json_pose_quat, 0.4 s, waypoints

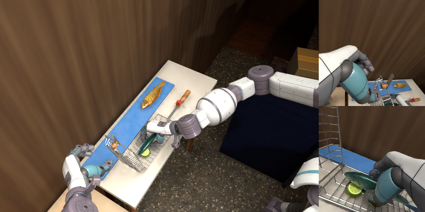R 728 225 46, 19 24 -95, 96 13 23, 21, tips 22 36 153, 34 79 154, 9 76 154. L 666 520 389, 14 -80 -59, -99 -16 -1, 58, tips 21 -19 153, 30 -97 154, 6 -97 154. Base. Camera 260 701 1167, 40 -47 -79, -75 -66 1
{"right": {"position": [0.728, 0.225, 0.046], "rotation": [0.005, -0.639, -0.753, -0.157], "gripper": 0.021, "thumb": [0.022, 0.036, 0.153], "index": [0.034, 0.079, 0.154], "middle": [0.009, 0.076, 0.154]}, "left": {"position": [0.666, 0.520, 0.389], "rotation": [0.290, 0.679, -0.578, 0.348], "gripper": 0.058, "thumb": [0.021, -0.019, 0.153], "index": [0.030, -0.097, 0.154], "middle": [0.006, -0.097, 0.154]}, "base": [0.000, 0.000, 0.000]}

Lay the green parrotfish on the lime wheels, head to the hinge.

{"right": {"position": [0.728, 0.226, 0.044], "rotation": [0.014, -0.644, -0.751, -0.146], "gripper": 0.006, "thumb": [0.022, 0.039, 0.153], "index": [0.034, 0.078, 0.154], "middle": [0.009, 0.074, 0.154]}, "left": {"index": [0.030, -0.097, 0.155]}}
